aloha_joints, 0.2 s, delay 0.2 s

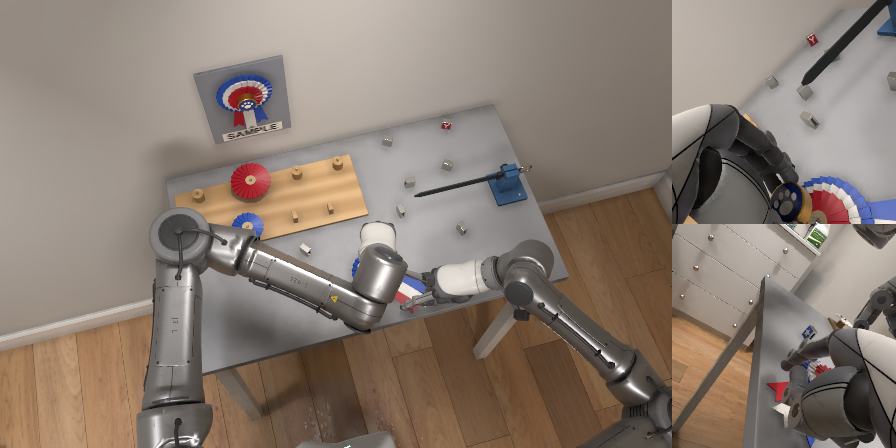R joints 37 62 -32 123 108 -64 -43, 501 -168 13, -2 24 -97, -9 97 24, 0, tips 27 86 102, 31 118 131, 6 44 70, -10 40 63. L joints 86 31 -78 124 53 -100 112, 557 -48 89, 0 0 -100, -100 -9 0, 31, tips 14 -26 134, 25 -72 135, 7 -73 135, -11 -45 62. Torso joints 580. Base. Camera 55 -12 1328, 42 5 -91, 9 -100 -1
[1.501, 0.550, -1.356, 2.157, 0.929, -1.751, 1.954, 0.30, 0.014, -0.026, 0.134, 0.025, -0.072, 0.135, 0.007, -0.073, 0.135, -0.011, -0.045, 0.062, 0.640, 1.086, -0.565, 2.140, 1.889, -1.119, -0.742, 0.00, 0.027, 0.086, 0.102, 0.031, 0.118, 0.131, 0.006, 0.044, 0.070, -0.010, 0.040, 0.063, 0.580, 0.000, 0.000, 0.000]

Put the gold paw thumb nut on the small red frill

[1.493, 0.548, -1.360, 2.157, 0.919, -1.746, 1.958, 0.16, 0.014, -0.033, 0.133, 0.026, -0.070, 0.135, 0.007, -0.070, 0.134, -0.011, -0.045, 0.062, 0.636, 1.084, -0.567, 2.138, 1.886, -1.117, -0.746, 0.00, 0.027, 0.086, 0.103, 0.031, 0.119, 0.132, 0.006, 0.043, 0.069, -0.010, 0.040, 0.064, 0.580, 0.000, 0.000, 0.000]
